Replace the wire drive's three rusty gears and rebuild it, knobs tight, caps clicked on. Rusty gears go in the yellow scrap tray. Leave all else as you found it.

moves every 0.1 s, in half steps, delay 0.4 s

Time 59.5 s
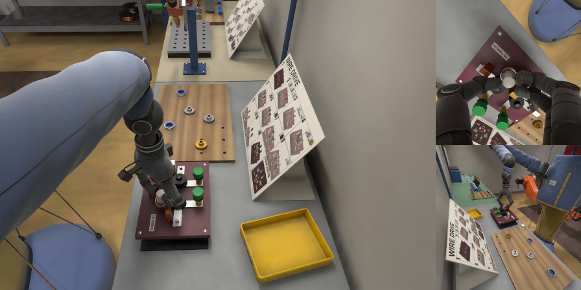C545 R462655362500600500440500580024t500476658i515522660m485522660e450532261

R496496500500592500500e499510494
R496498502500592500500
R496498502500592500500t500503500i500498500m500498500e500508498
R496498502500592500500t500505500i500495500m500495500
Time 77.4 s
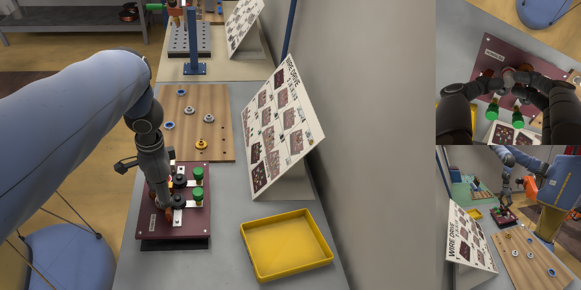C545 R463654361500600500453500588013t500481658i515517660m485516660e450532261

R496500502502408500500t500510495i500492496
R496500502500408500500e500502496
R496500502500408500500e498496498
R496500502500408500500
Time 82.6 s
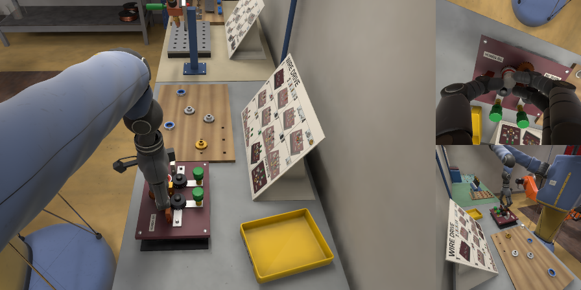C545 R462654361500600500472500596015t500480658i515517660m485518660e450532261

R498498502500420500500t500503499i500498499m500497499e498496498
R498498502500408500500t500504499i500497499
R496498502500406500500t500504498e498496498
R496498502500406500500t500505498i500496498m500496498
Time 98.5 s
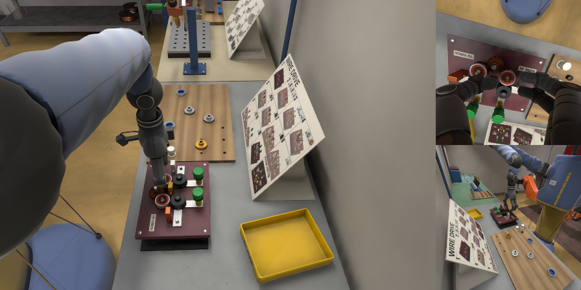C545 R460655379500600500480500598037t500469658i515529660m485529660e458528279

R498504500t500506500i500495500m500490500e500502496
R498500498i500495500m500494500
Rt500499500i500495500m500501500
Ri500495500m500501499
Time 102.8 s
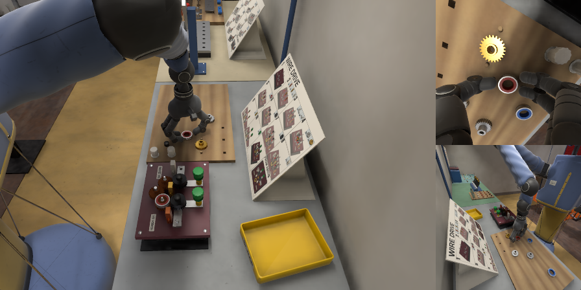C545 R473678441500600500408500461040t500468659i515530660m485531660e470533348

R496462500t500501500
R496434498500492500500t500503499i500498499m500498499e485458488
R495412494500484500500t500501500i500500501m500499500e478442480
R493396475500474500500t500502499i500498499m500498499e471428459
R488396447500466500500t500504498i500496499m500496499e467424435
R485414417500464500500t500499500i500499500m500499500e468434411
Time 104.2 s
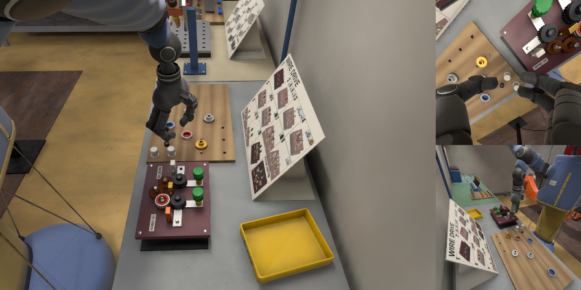C545 R468644409501600501437501423036t500470658i515529660m485528660e456506312

R480516390498466500500e466528395
R485530419498472500500e489558415
R489536453496480500500e513580438
R494528481496490500500e518566466
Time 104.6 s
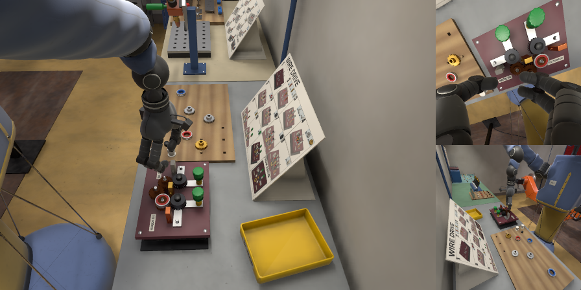C545 R464644381500600501462501407037t500469658i515529660m485529660e448505285

R498514496498496500500e512540483
Re509528489
R496498500e507526489
Re505520491
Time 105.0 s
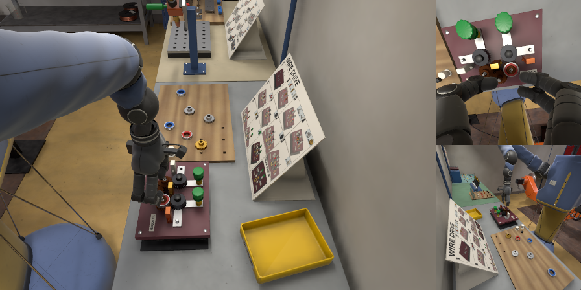C545 R461650363500600501483501401037t500469658i515529660m485529660e445516266

R498500500
hold
hold
hold
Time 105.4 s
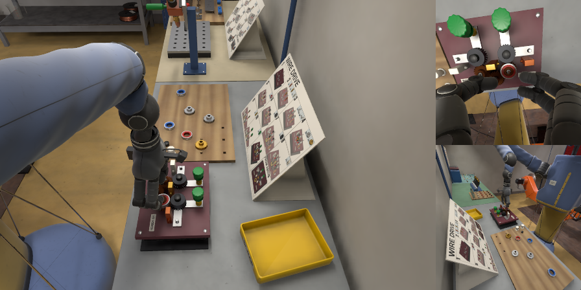C545 R460652362500600500485500401037t500469658i515529660m485529660e447523263

hold
R498512502
R496526504
R496534502e516540498
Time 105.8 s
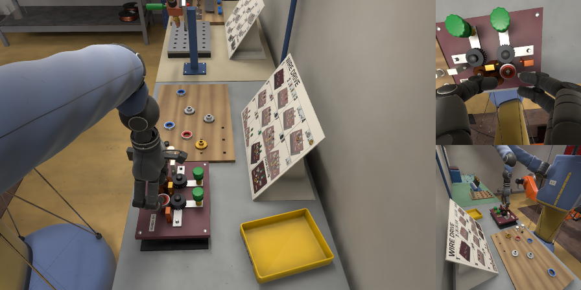C545 R461653362500600500485500401037t500469658i515529660m485529660e447524263

R498534500e517554490
R498526500e513546489
R498512502t500505500i500496500m500496500
R496502504i500490500m500490500
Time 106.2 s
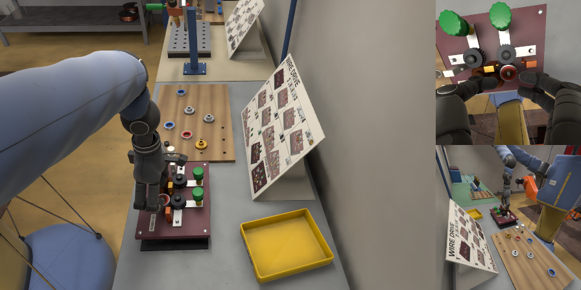C545 R460657362500600500485500401037t500469658i515529660m485529660e449525264

R497498506t500505500i500495500m500495500
Rt500499500i500500499m500495500
R498500502t500500499i500497498m500500499
Rt500502498i500494498m500498499
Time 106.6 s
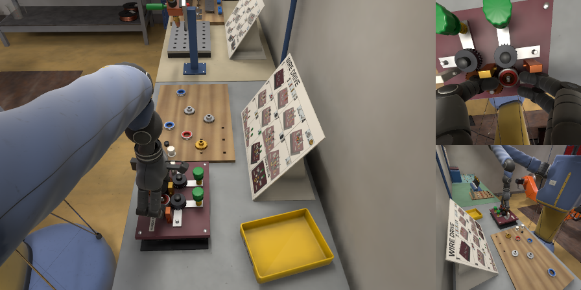C545 R461662362500600500485500401032t500472658i515527660m485527660e452533263

Rt500505497i500493498m500497498
Rt500506497m500496498
Rt500507498i500491498m500496499
R498496502i500491497
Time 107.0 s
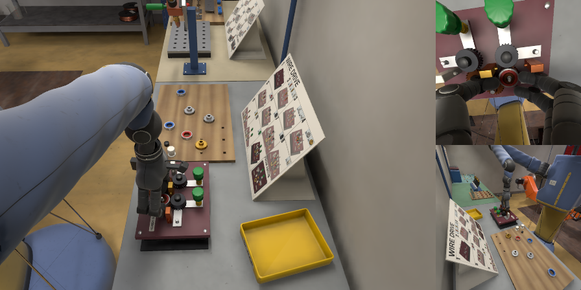C545 R461662362500600500485500401029t500472658i515526660m485521660e452533264

R498484502
R498468502t500505497m500498499
R496452502500498500500i500492497m500499499
R499442508500494500500
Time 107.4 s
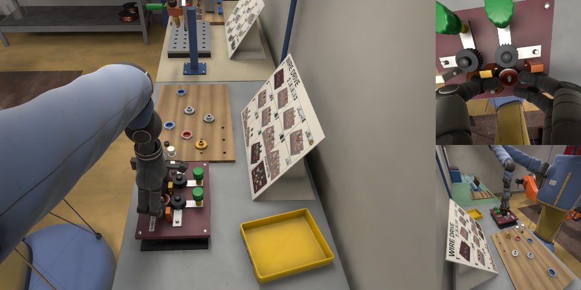C545 R461662362500600500485500401027t500473659i515526661m485519659e452533264

R510438533500486500500t500504498e496464521
R523442562500480500500e512458555
R532462593498474500500e532466587
R541480612498470500500e544478608
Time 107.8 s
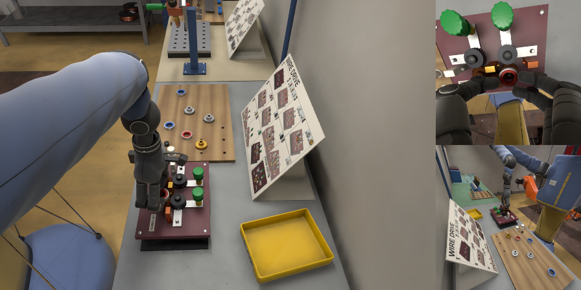C545 R461654363500600501486501401027t500473659i515526661m485518659e450530262

R546490622500468500500e545486616
R546496622502468500500t500505498i500492497m500499500e539492614
R543498620502468498500t500506497i500491497e535500613
R544496620502468498500t500507497i500491496m500498500e529500614
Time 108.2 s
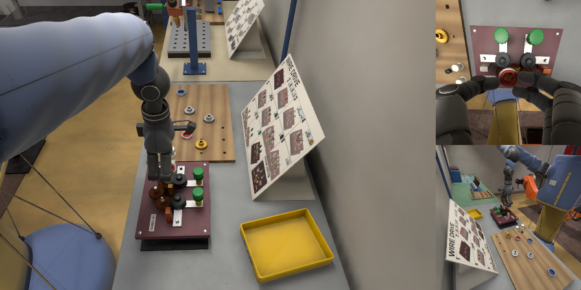C545 R466645378500600500503500400027t500473659i515526661m485518658e453521275

R544498620502468498500e523500614
R545504620502470498500t500508497i500490496m500497499e521508616
R545520618502470498500e519518617
R542538610502468498500e519530613
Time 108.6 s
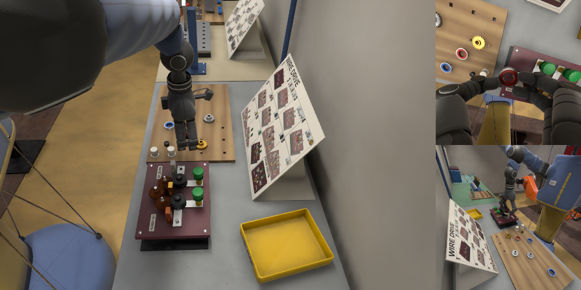C545 R477644405499600499527499404027t500473659i515526661m485518659e461518302

R534566593502468498500e519546601
R528588573504470498500e521558582
R517594542504474498500
R506586515502480498500
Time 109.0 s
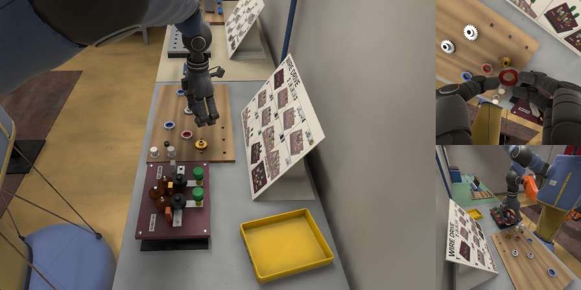C545 R487648431499600499550500413026t500473659i515526661m485518659e465519330

R500572502
R498554498
R498532498502500498500
R498514500t500506498i500492497m500499500
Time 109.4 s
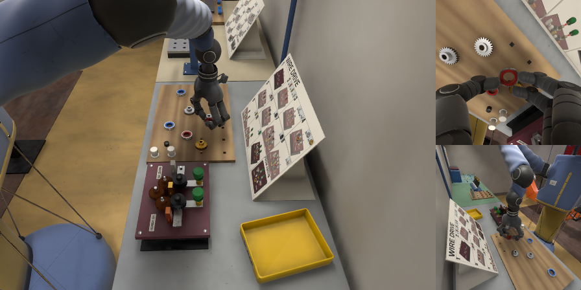C545 R492667445499600499567500426026t500473659i515526661m485517659e469529349

R498504500t500502499i500497499
R500502498t500499500i500501500m500501500
Rt500497500i500502500m500502500
R498498500t500496500i500504500m500504500
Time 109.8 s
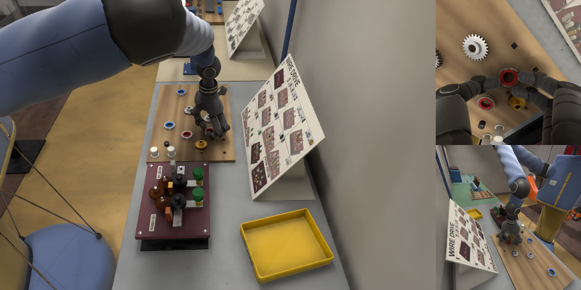C545 R492677445499600500569500428026t500473659i515526661m485517659e471537351

Rt500494500i500506500m500509500
Rt500496499i500503499m500511500
Rt500499499m500508501
Rm500505501
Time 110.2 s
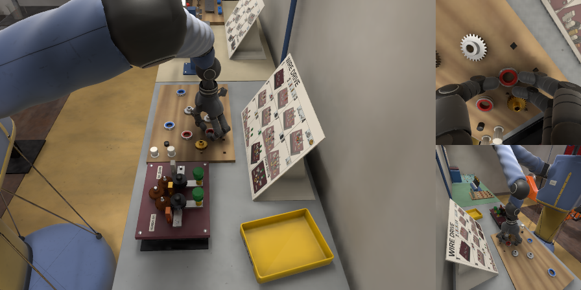C545 R492678445500600500569500428029t500471659i515527661m485519659e472538351

hold
hold
hold
R498482500
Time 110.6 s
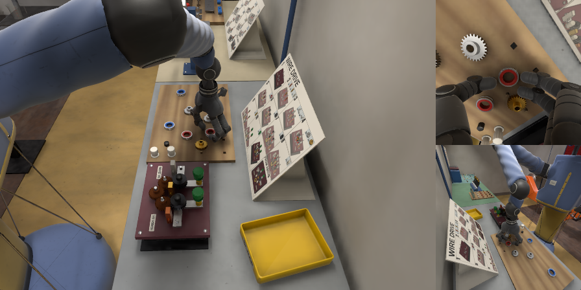C545 R492678445500600500569500428040t500468658i515531660m485529660e472538351

R498460500t500505500i500496500m500496500
R496432498500506500500t500506500i500489500m500490500
R491408495500516500500i500495500m500495500
R483394474500526500500t500503500i500495500m500495500
R470394449500532500500i500497500m500496500e480442432
R457416420498534500500t500502500m500497500e480452412
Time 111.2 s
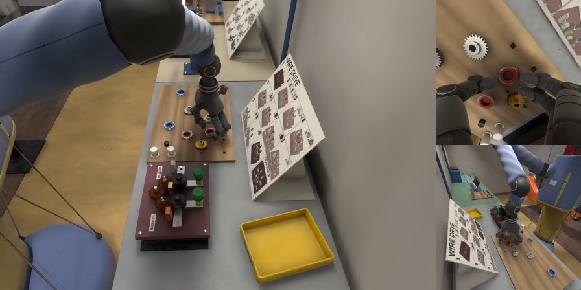C545 R492674445500600500569500428038t500469658i515530660m485530660e471535350

R447440401498534502500t500504500i500498500e484470395
R441468390498534502500t500500499m500499500e487488387
R439486388498536502500t500502499i500497499m500497499e487498383
R437496386498536502500t500501500i500499500m500499500e483506385
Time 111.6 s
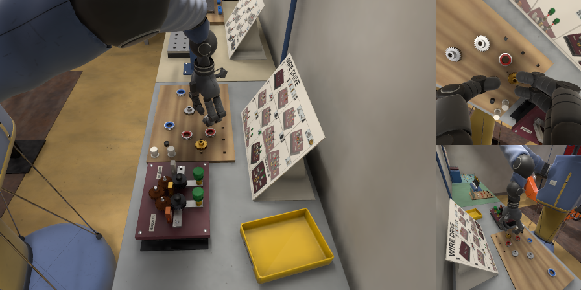C545 R489653439500600501555500416025t500474659i515522660m485522660e467523339

R437496386498534502500t500503499i500497499m500498499e477508386
R437500386498534502500t500501501i500501501m500501501e473512384
R437500384498534502500t500501501e467514385
R437508386498534502500e465520387
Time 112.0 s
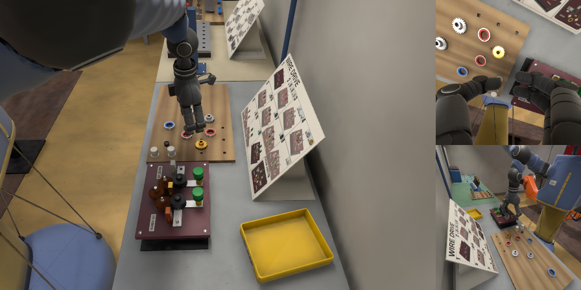C545 R477644415501600501531501405021t500476658i515520660m485520660e464518313

R442518396498534502500i500501500m500501500
R457530424496526502500
R473536455496518502500
R488528481498512502500
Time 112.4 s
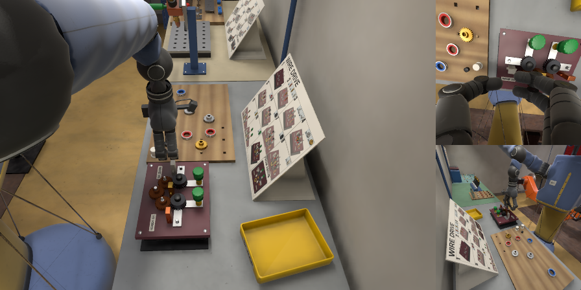C545 R464644389501600501505501400019t500478658i515519660m485519660e457520287

R493514495
R496506498498502500500
hold
hold
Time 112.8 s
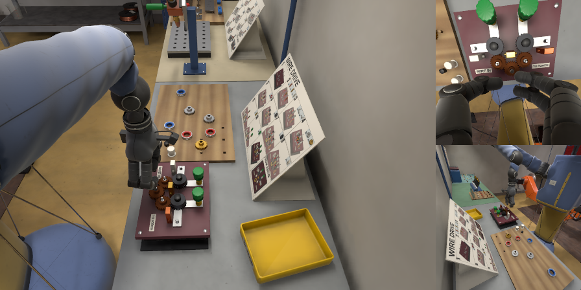C545 R455650372501600501485501401019t500479659i515520660m485520660e453526271

hold
R498510498
R496524498
R496532498e508520499
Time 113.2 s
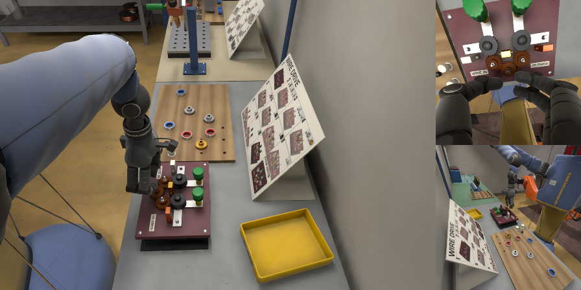C545 R455652371500600500482500402019t500479659i515520660m485520660e453527270

R498534500e510522501
R498532502e510524499
R496530502e510524499
R498518500e506516497
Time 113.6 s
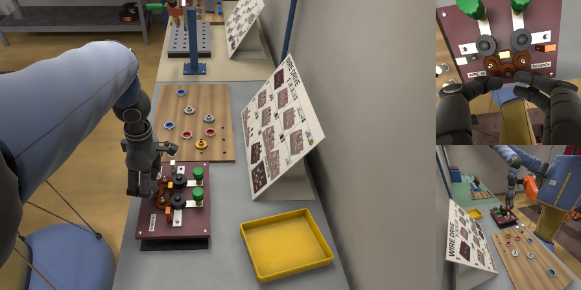C545 R455656370500600500482500402019t500479659i515520660m485520660e454529270

R498508500t500504500i500495500m500496500
Rt500505500i500495500m500495500
Ri500495500m500495500
R498502502t500498500i500502500m500495500
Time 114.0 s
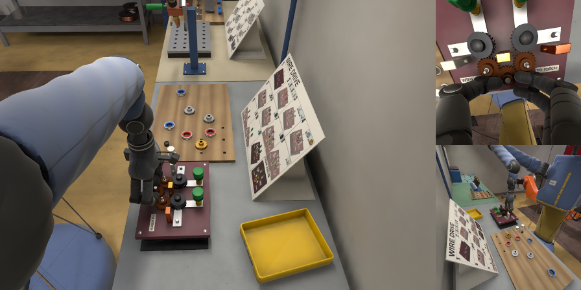C545 R455664370500600500482500402019t500479659i515520660m485520660e457533272

Rm500495500
Rt500499500i500500501m500499500
Rt500504499i500496500m500497498
Rt500508497i500493498m500494496
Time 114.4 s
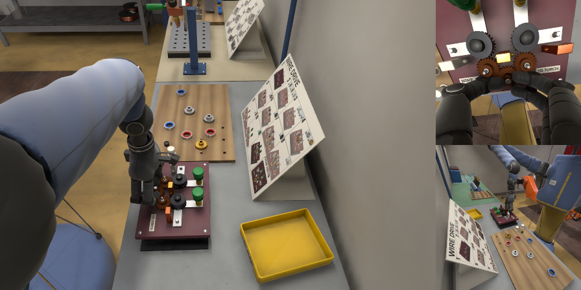C545 R455664370500600500482500402011t500482659i515516660m485515660e457534272

Rt500511494i500491496m500491494
hold
Rt500511494i500491496m500490494
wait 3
R498486500
R498470500
R498452502
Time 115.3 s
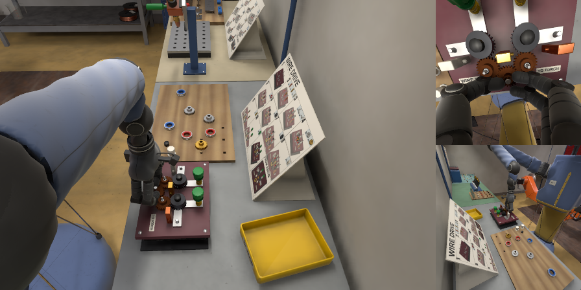C545 R455664371500600500482500402010t500482658i515515659m485514660e457534272

R500440500500504500500
R511434495500520500500t500512494i500489495m500495499e473470477
R529436487500538500500e471474471
R563448471500558500500i500487495e472492463
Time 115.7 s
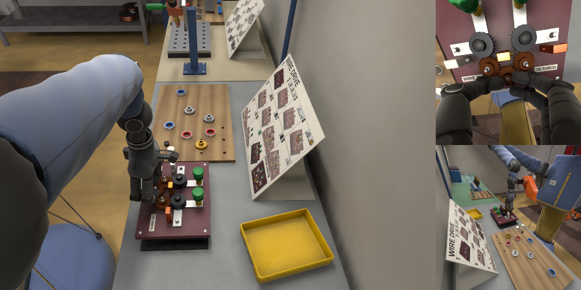C545 R454660370500600500482500402008t500483658i515515659m485511659e456532272

R594466457500572500500t500512494i500485494m500498500e477508460
R609482452498580502500e488518467
R616492453498582500500e498522480
R618496455498582498500t500512492i500484492m500499500e503522490
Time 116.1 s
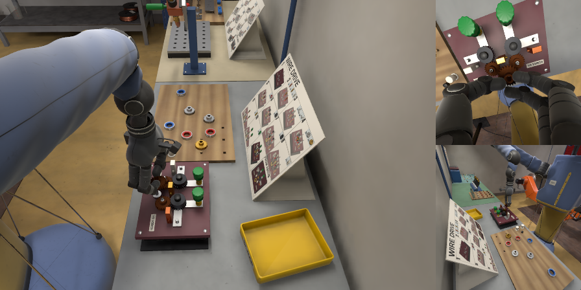C545 R460647368500600501462501407003t500484658i515517660m485503656e451526267

R618496459498582498500e508520499
R619496463498582498500e515520508
R619496465498582496500e520518518
R621498469498582496500e525518527
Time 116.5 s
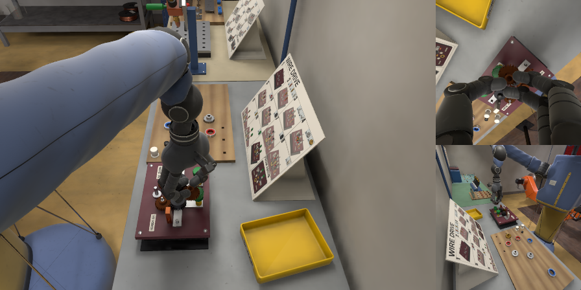C545 R485645358499600501416499446001t500485659i515517661m485501655e448529260

R624498472498582496500e530518537
R624504476498582496500
R621514481498582496500
R615536483498582498500
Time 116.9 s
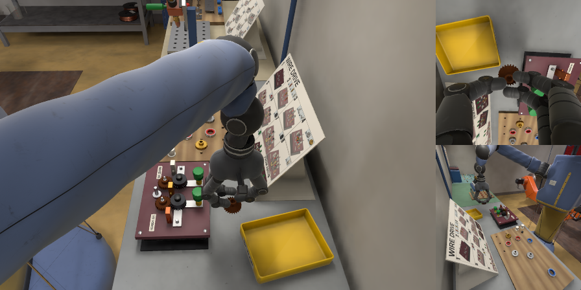C545 R512645349499600501400499506001t500485659i515517661m485501656e451532262

R603556487498580496500e547554561
R578580493498578496500e540564548
R548592497498570496500e532574531
R520586498500548496500e522566514
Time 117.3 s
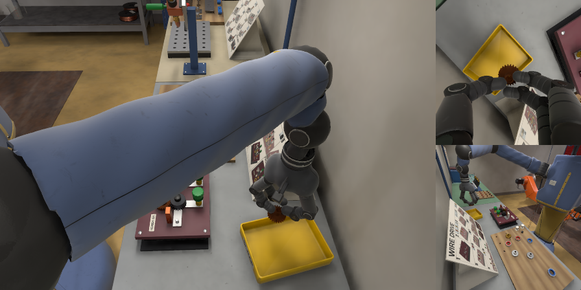C545 R539647344498600500423499564001t500485659i515517661m485501656e458537272

R504572504500524496500
R496558504
R496550504
R496532502500500498500
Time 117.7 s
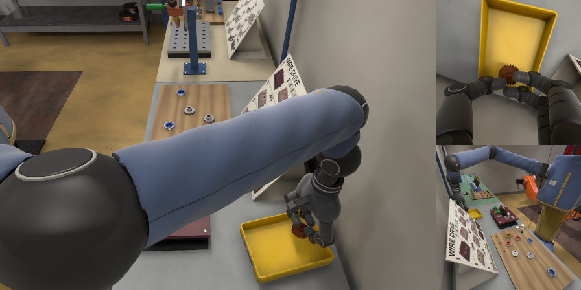C545 R554666342498600500468499595001t500485659i515517661m485501656e467550282

R498516502t500509494i500487494
Rt500503498i500495498
R496500502t500499500i500501500m500501500
Rt500498500i500502500m500502500
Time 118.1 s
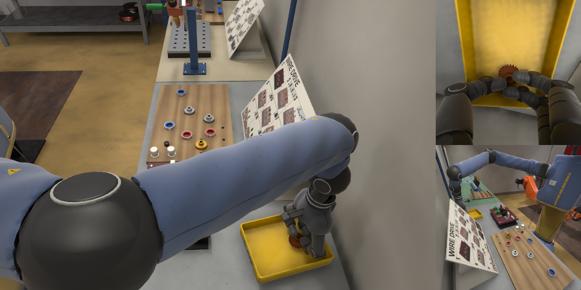C545 R555679342499600500474500597001t500485659i515517661m485501656e469559283

Rt500497500i500503500m500504500
Rt500496500i500505500m500505500
Rt500493500i500508500m500514503
Rt500493500m500514504
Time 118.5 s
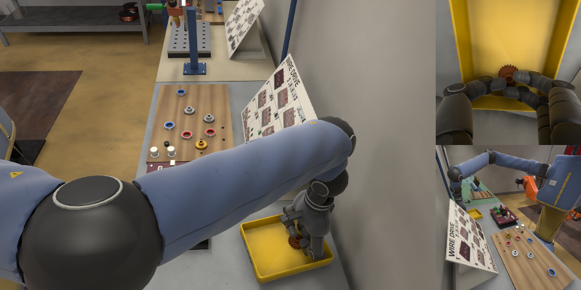C545 R555680342500600500474500597003t500484659i515517661m485501656e469560283

Ri500506500m500511503
Rt500497500m500506502
hold
Rt500501500i500499500
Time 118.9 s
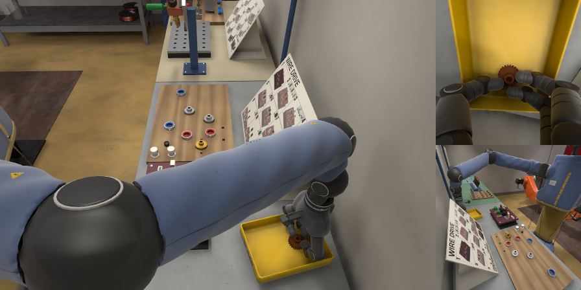C545 R555680342500600500474500597016t500479659i515523660m485511657e469560283

Rt500503500i500496500
hold
Ri500496500
R498494500i500499500m500499500
R498478500t500504498i500498499m500496499
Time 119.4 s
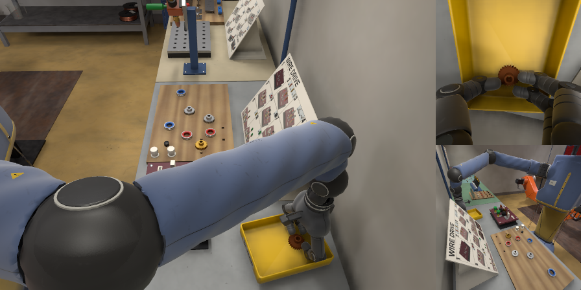C545 R555680342500600500474500597025t500475658i515526660m485519660e469560283

R496458502t500506497i500497498m500495498
R494428503t500503498i500498499m500498499
R490404503t500498501i500500501m500503501e492456501
R466388506500502500500t500494503i500502502m500506502e482444486
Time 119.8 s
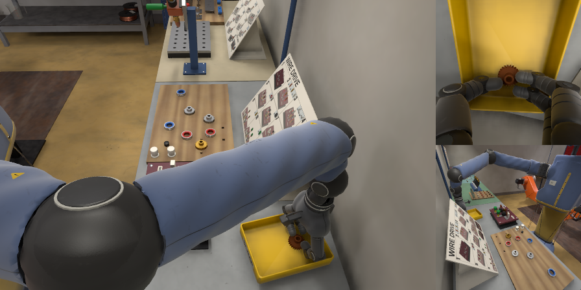C545 R555680342500600500474500597020t500478658i515522659m485519660e469560283

R439388509e472446467
R409408514500502502500t500497501e467458453
R385436519i500501500m500502500e464468448
R372464528498502502500e463462456
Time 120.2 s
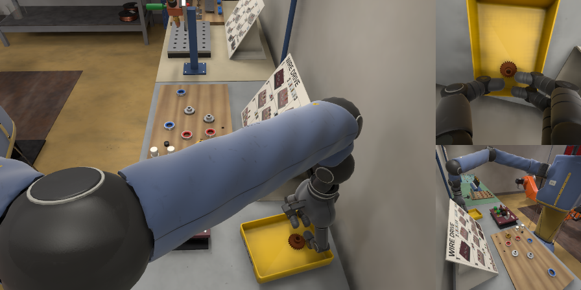C545 R554666343500600500474500597014t500482656i515520659m485516659e467553281

R367482537e468464465
R364492543500502504500e471460477
R366498547500502504500e480474484
R369500551500502504500e489490491
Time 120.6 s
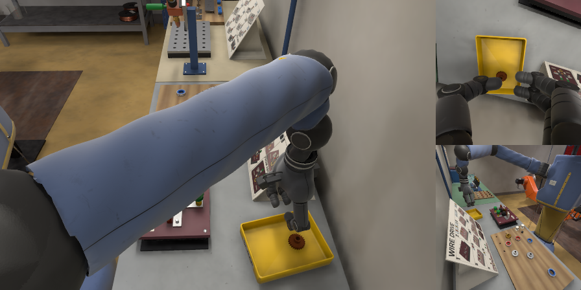C545 R535647345501600500476500597022t500477658i515521660m485521660e458542269

R371500556500502504500e498496498
R374498564500502504500e502482516
R377500570500502504500e504462534
R380506576500502504500e513470545
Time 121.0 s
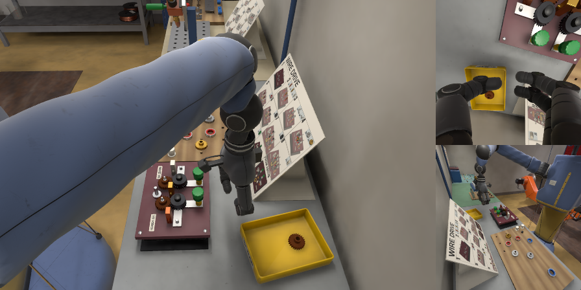C545 R507644353502600500477501597023t500477658i515522660m485522660e452533263

R390512575e522486550
R418528559e527508543
R446538538502502502500e524518532
R470532521e516520514
